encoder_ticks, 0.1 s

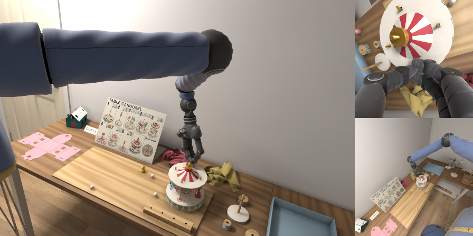R joints 94 25 -125 80 -76 1 66, 833 -305 958, -7 -34 -94, 18 92 -35, 0, tips 0 -6 175, 15 5 177, -15 5 177. Torso joints 893. Base. Camera 16 -803 1645, 71 54 -45, 64 -76 10
3123,2328,622,2962,1179,2063,2803,0,0,-6,175,15,5,177,-15,5,177,893,0,0,2048

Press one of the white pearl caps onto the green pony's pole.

3123,2328,622,2963,1179,2062,2804,0,0,-7,176,15,6,177,-15,6,177,893,0,0,2048
